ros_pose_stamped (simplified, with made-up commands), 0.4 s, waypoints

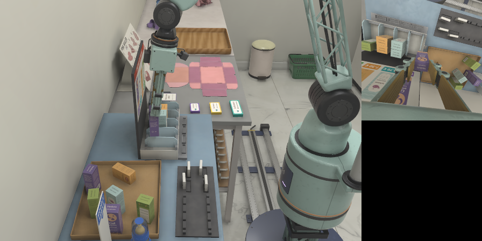R 657 -9 240, 15 4 -99, -9 100 2, 44. Camera 556 1067 914, 1 -83 -56, -100 -1 0
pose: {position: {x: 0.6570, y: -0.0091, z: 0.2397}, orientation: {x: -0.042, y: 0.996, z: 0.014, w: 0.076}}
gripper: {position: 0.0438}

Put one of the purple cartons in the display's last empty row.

pose: {position: {x: 0.6636, y: -0.0504, z: 0.2282}, orientation: {x: 0.002, y: 0.998, z: -0.001, w: 0.069}}
gripper: {position: 0.0411}
